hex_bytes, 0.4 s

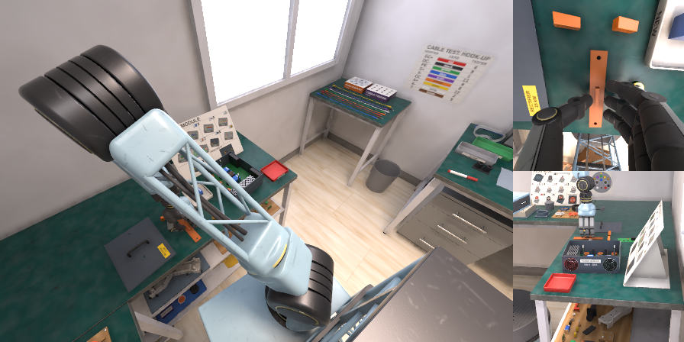R -317 822 449, 2 100 4, 69 -4 72, 19, tips 0 -22 176, 30 20 178, 0 20 178, -30 20 178. Camera 861, 0 73 69, 100 0 0

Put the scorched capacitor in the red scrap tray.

8B0AA35367EE7F47FCA8080074B8018008AF8008008B58008008B5800
